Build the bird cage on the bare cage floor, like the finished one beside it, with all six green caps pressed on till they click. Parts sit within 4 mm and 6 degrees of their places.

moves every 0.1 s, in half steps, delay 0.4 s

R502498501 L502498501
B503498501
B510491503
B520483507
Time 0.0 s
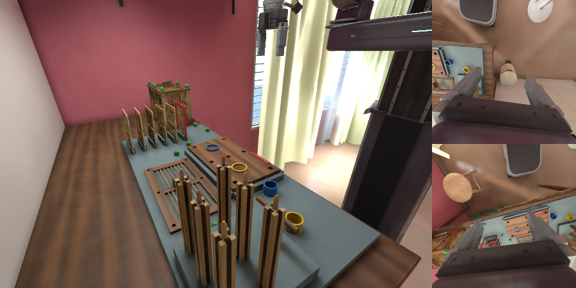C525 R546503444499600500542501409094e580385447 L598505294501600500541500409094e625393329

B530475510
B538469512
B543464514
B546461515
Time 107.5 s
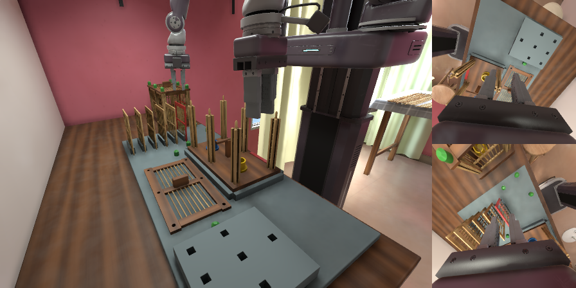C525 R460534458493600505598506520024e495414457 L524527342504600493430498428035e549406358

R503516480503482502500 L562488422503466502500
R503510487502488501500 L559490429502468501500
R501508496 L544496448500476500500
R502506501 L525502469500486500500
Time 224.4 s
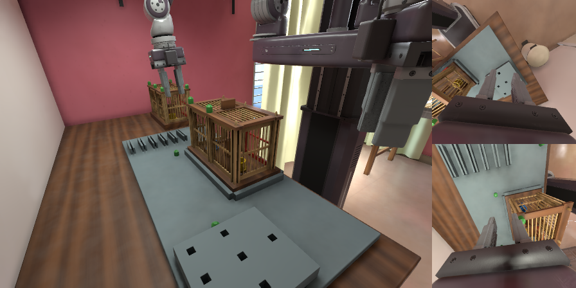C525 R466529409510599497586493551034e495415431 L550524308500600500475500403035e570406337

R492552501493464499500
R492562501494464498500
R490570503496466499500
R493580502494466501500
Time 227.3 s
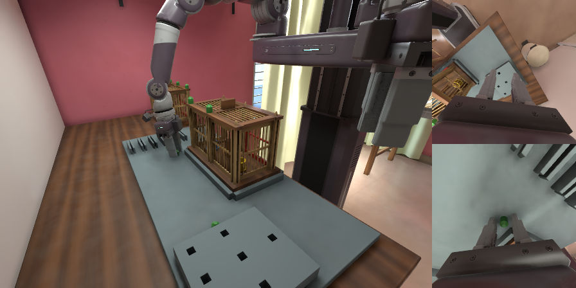C525 R461582409515599496524501597032e480462425 L550524308500600500475500403035e570406337

hold
R502482501
R502462501
R503436500
R506412499
R510396497
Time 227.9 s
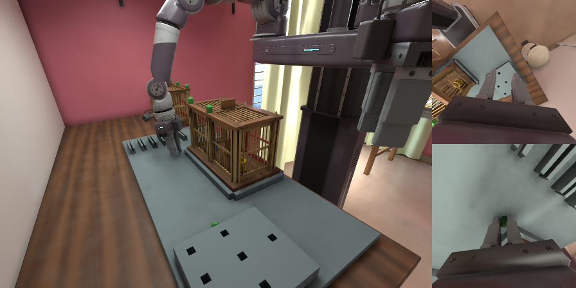C525 R461581409515599496524500597017e480462425 L550524308500600500475500403035e570406337

R514392498
R515390497
R515392494
R516394492
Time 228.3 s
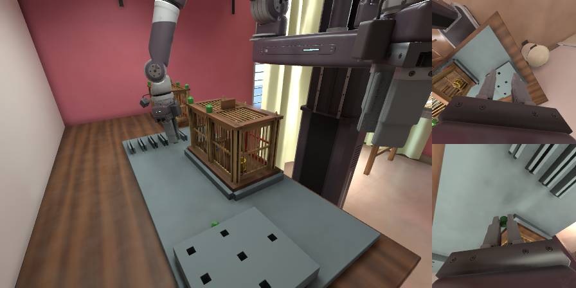C525 R461569408514599495524501597017e481449426 L550524308500600500475500403035e570406337

R522396492
R537404486
R554420477
R576450466
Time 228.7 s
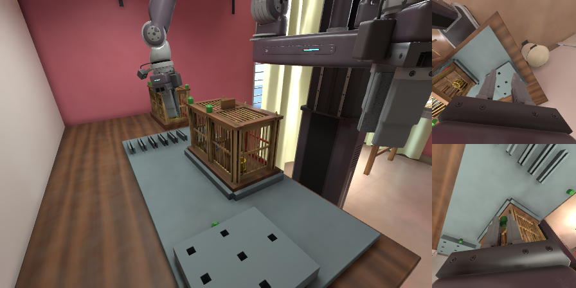C525 R464542407514599496524501597017e488429427 L550524308500600500475500403035e570406337

R590476457
R597492455
R599498453
R599500453
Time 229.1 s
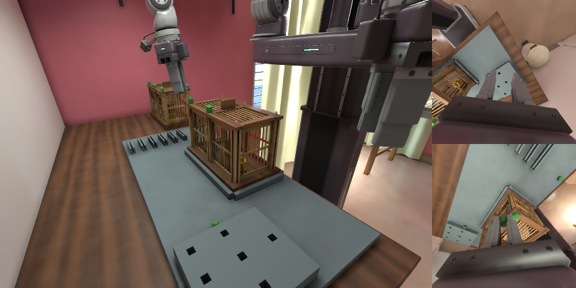C525 R474524403514599496524501597017e499413429 L550524308500600500475500403035e570406337

R600502454498500499500
R599506456
R599510456
R597512455
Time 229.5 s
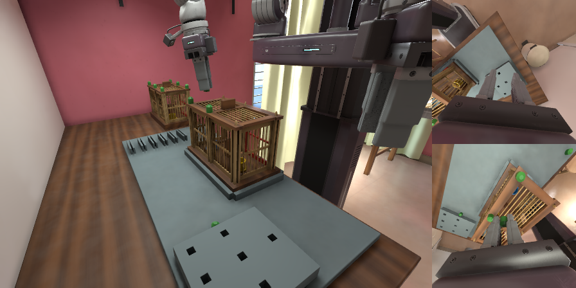C525 R495522392514599496524500597017e511408423 L550524308500600500475500403035e570406337

R597514455
R592514458
R584514462
R557516474
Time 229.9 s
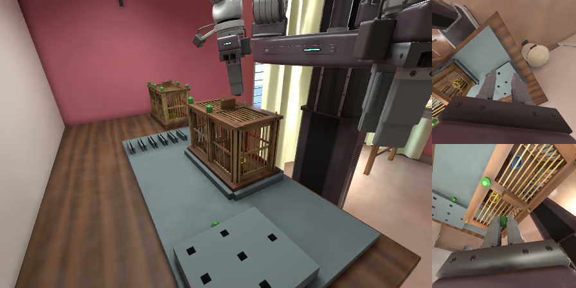C525 R516524382514599496524501597017e523407416 L551524308500600500475500403035e570406337

R530518488
R510514497
R502510501
hold
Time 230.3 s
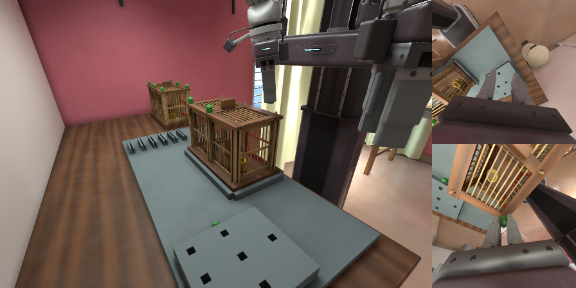C525 R535527373514599496524501597017e534409409 L551524308500600500475500403035e570406337

hold
hold
hold
R500500503
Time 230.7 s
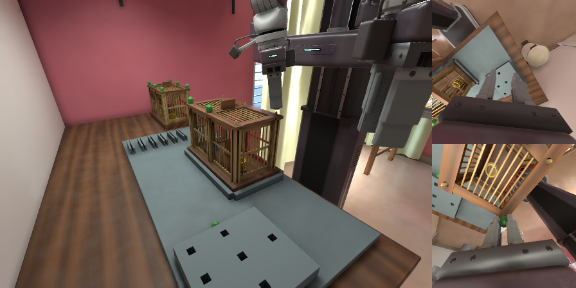C525 R537531372515599495524501597017e536412406 L550524308500600500475500403035e570406337

hold
hold
hold
R502500501
R502504501
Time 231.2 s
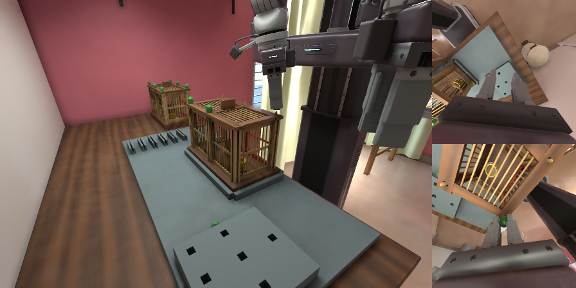C525 R537531372515599495524501597017e536412406 L551524308500600500475500403035e570406337

R502508501
R500510503
R500510503
R500510503
hold
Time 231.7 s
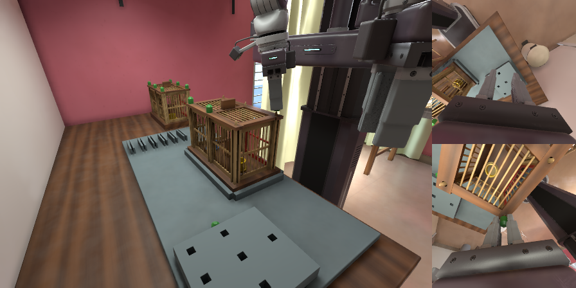C525 R537532372515599495524501597017e536413406 L551524308500600500475500403035e570406337

hold
hold
R500498503500500500510
R500500503500500500509
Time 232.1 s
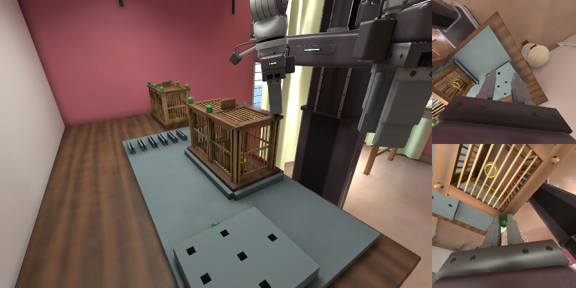C525 R537534372515599495524501597017e535415404 L550524308500600500475500403035e570406337

hold
hold
R500494503500500503500
R500486503501500506500
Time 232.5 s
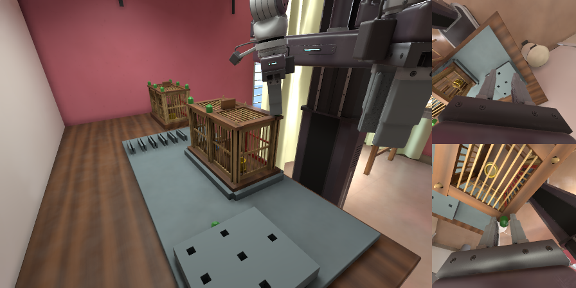C525 R537534372515599495524501597027e535415404 L551524308500600500475500403035e570406337

R503482502503500510500
R503482502505500517500
R502486501504500518500
R502490501503500515500
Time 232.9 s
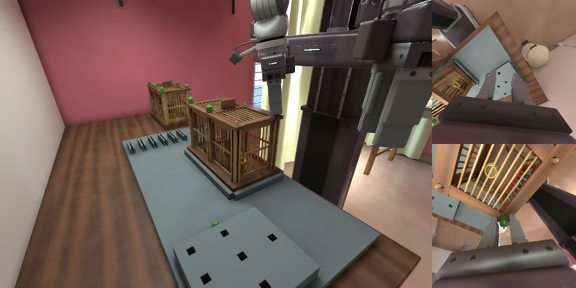C525 R537534372514599496524501597026e536415404 L550524308500600500475500403035e570406337

R500494503503500510500
R500496503
hold
R500498503
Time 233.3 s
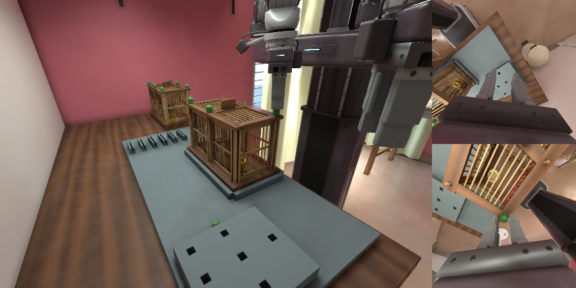C525 R537531371504600498524501597026e540411405 L551524308500600500475500403035e570406337

R500498503500500500474
hold
hold
hold
R500502503
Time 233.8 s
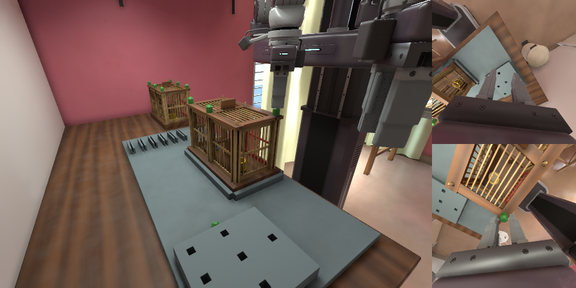C525 R537530371500600499524501597026e542411405 L550524308500600500475500403035e570406337

R500506503
hold
R502504504
hold
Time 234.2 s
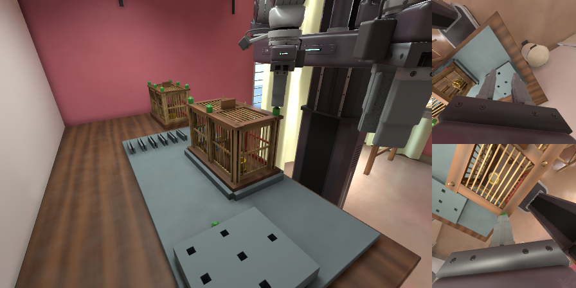C525 R537530371500600499524501597000e542411405 L551524308500600500475500403035e570406337

hold
R500508503
R500510503
R501514506
R501518506
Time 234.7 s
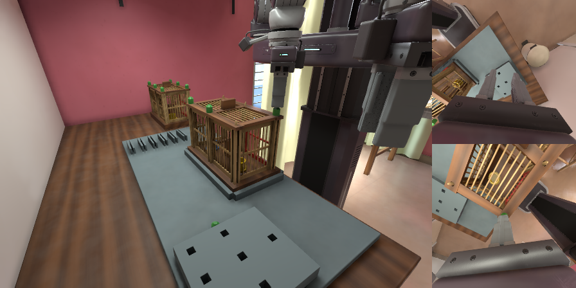C525 R537530371500600499524501597000e542411404 L551524308500600500475500403035e570406337

R501518506
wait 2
R499504507
R498488509
R496472512500502500500
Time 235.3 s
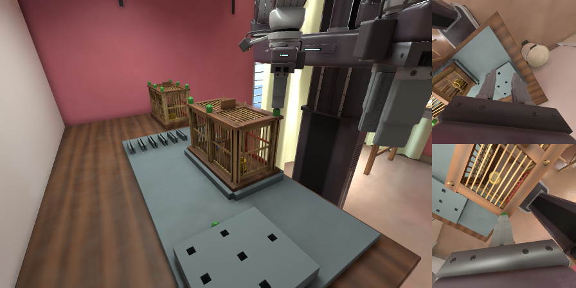C525 R538531371499600498524502597000e542412404 L551524308500600500475500403035e570406337

R491462521498504499534
R478474547498510499500
R464492574497518498500
R456502588497520498500
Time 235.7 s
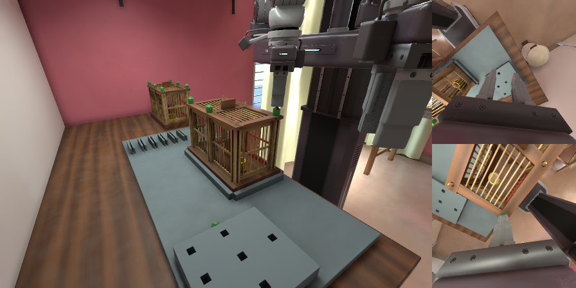C525 R537530371500600499524501597000e542411405 L551524308500600500475500403035e570406337

R452504592497522498500
R450506595497522498500
R451506597498522499500
R453506598498522499500
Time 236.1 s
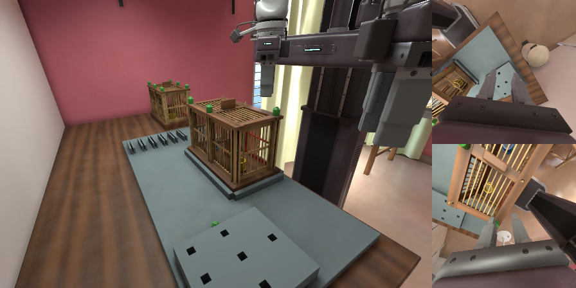C525 R533525381501600497532502595034e538405412 L551524308500600500475500403035e570406337

R451506597497522498500
R451508597498522499500
R451510597500522497500
R453518595500522497500
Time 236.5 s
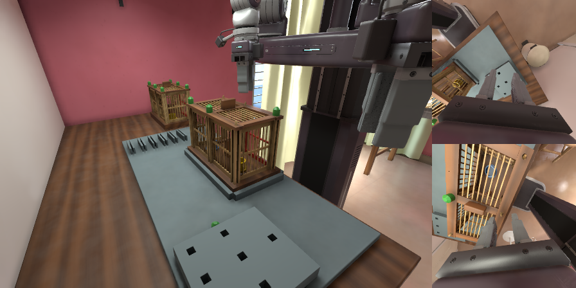C525 R520526403503600494549504587034e530403423 L550524308500600500475500403035e570406337

R453526591500522497500
R456540588500520497500
R459554580501518498500
R462564577501518498500
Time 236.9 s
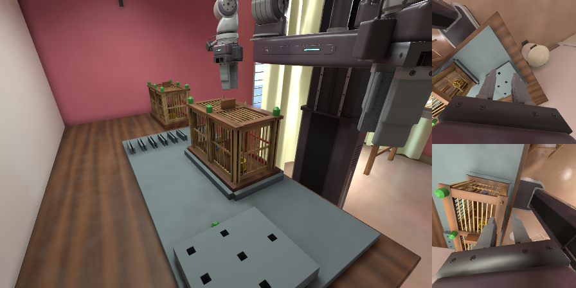C525 R509528424505599491562505578034e525404441 L550524308500600500475500403035e570406337

R463568573501516498500
R465572569501516498500
R465574569500516500500
R465576567498516499500
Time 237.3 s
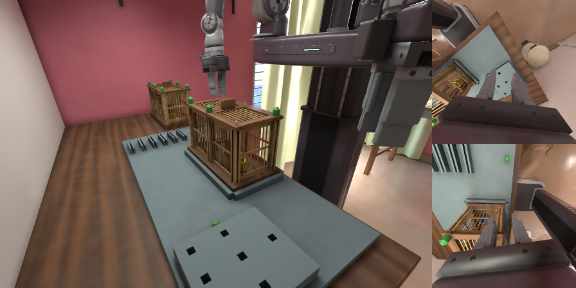C525 R499538442506599489573503568034e517413452 L550524308500600500475500403035e570406337

R469576562501514498500
R475578551501512498500
R480576538500508500500
R491560521502504501500
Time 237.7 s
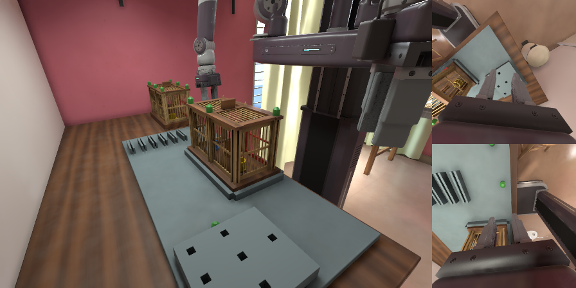C525 R491554457507599486581502558034e507428462 L550524308500600500475500403035e570406337

R499540507
R500522500
R500512500
hold
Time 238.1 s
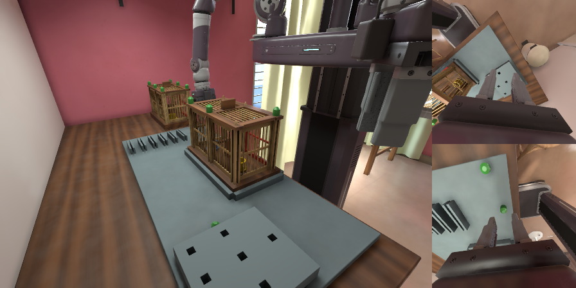C525 R486570467508599485585501552034e499445471 L550524308500600500475500403035e570406337

hold
R502500501
hold
hold
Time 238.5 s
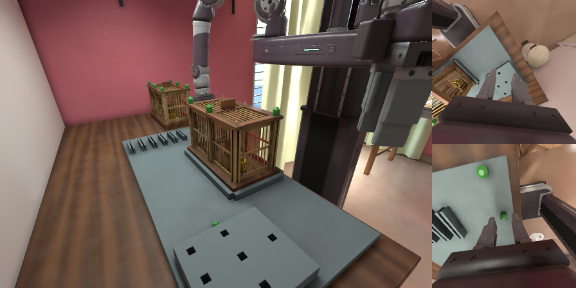C525 R486575467507599486586501552034e498451472 L550524308500600500475500403035e570406337

hold
hold
hold
R503498500
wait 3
R502510497
R504522495500502500500
R505524497
R504522498
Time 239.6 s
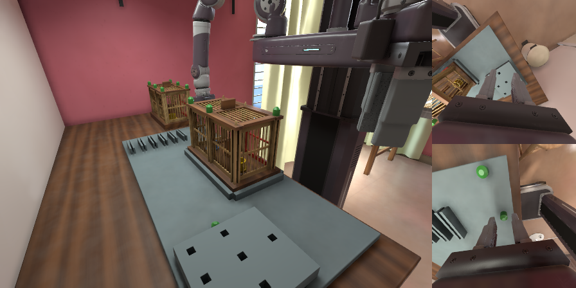C525 R486575467507599486586501552034e498451471 L550524308500600500475500403035e570406337

R503514500500500500500
R503508500
hold
hold
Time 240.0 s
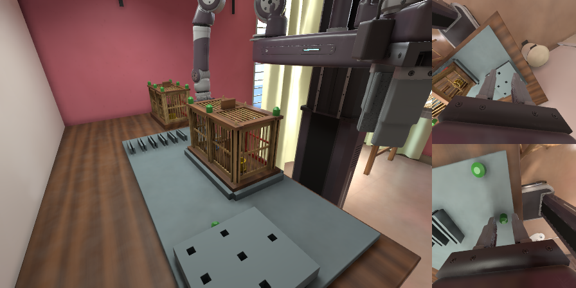C525 R486580466507599486586501551034e497455471 L550524308500600500475500403035e570406337

hold
R500498500500500500466
hold
hold
hold
